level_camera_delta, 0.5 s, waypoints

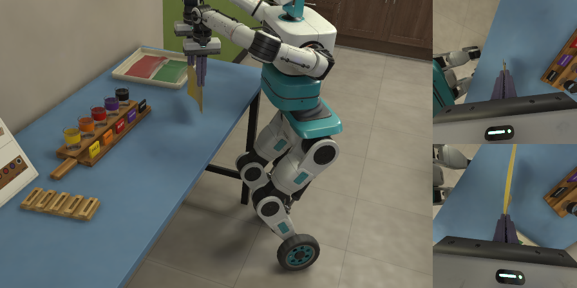R -68 786 1792, 0 100 0, -97 0 -24, 2. L -23 786 1607, 0 100 1, -97 0 -23, 2. Base. Camera 961, 2 55 83, 100 -4 0

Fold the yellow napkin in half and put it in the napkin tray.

R500500502500500500498 L499500502500500500498 B500500379
